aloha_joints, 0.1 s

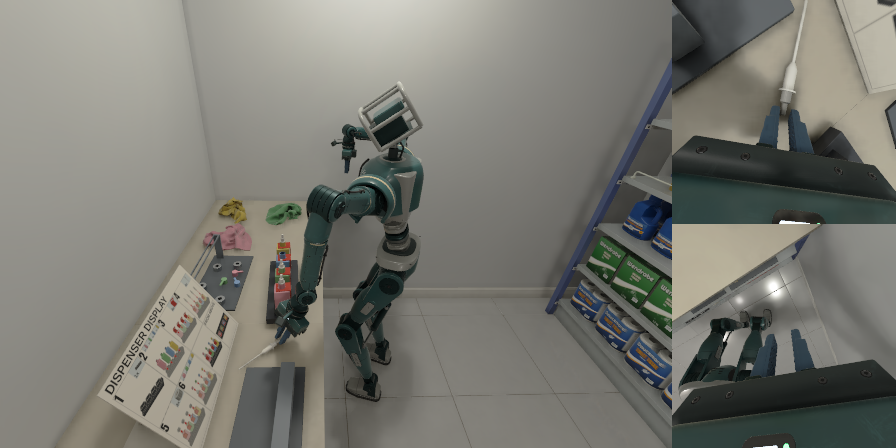R joints 126 80 -109 126 -76 100 35, 333 -333 281, 0 0 -100, 18 -98 0, 22. L joints -14 116 -67 111 -46 -16 33, 205 596 26, 35 21 -91, 88 -40 25, 14. Torso joints 441. Base. Camera -207 1205 883, 31 -81 -50, -93 -38 4
[-0.241, 2.028, -1.162, 1.935, -0.796, -0.272, 0.585, 0.13, 2.192, 1.399, -1.895, 2.192, -1.319, 1.739, 0.619, 0.20, 0.441, 0.000, 0.000, 0.000]

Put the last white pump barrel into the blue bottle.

[-0.256, 2.008, -1.149, 1.919, -0.786, -0.279, 0.572, 0.13, 2.192, 1.399, -1.896, 2.192, -1.319, 1.739, 0.619, 0.20, 0.441, 0.000, 0.000, 0.000]
